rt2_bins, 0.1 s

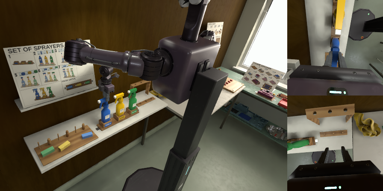R 413 -300 1052, 18 0 -98, -1 -100 0, 40. L 435 176 1034, 0 -1 -100, -100 1 0, 17. Base. Camera -351 731 1691, 55 -65 -53, -70 -70 13

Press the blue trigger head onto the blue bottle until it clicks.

0 128 128 128 128 128 128 162 127 128 125 128 128 128 255 128 128 128
